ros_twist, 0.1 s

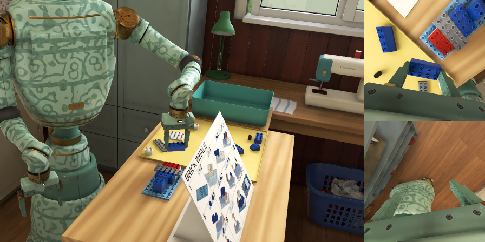R 358 -203 713, 0 0 -100, 0 -100 0, 110. L 440 270 882, 1 0 -100, -33 -94 0, 62. Base. Camera 1485 -445 1579, -74 52 -43, 55 84 7

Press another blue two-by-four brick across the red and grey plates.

right_twist: {linear: {x: 0.000, y: 0.000, z: 0.000}, angular: {x: 0.00, y: 0.00, z: 0.00}}
right_gripper: {position: 0.110}
left_twist: {linear: {x: 0.049, y: -0.080, z: 0.006}, angular: {x: 0.01, y: 0.01, z: 1.20}}
left_gripper: {position: 0.052}
cmd_vel: {linear: {x: 0.000, y: 0.000}, angular: {z: 0.00}}
